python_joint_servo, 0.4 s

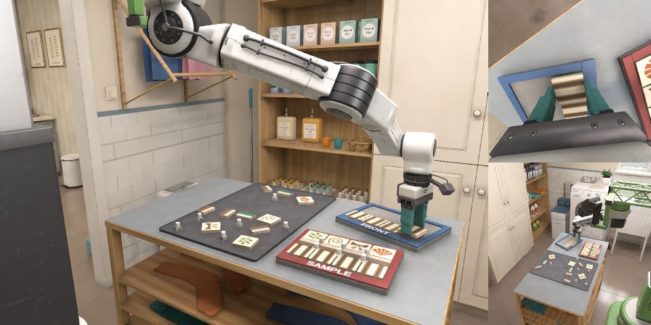R joints 73 71 -112 67 79 -63 -71, 754 -428 49, 0 -1 -100, -94 33 -1, 55. Torso joints 599. Base. Camera -278 -566 472, 80 54 -24, 56 -83 -2
arm.servo_j([1.278, 1.241, -1.953, 1.162, 1.383, -1.099, -1.237])
arm.gripper.move(0.055)
torso.move(0.599)
base.move(0.000, 0.000, 0.000)

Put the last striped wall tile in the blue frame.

arm.servo_j([1.266, 1.224, -1.947, 1.129, 1.389, -1.090, -1.260])
arm.gripper.move(0.050)
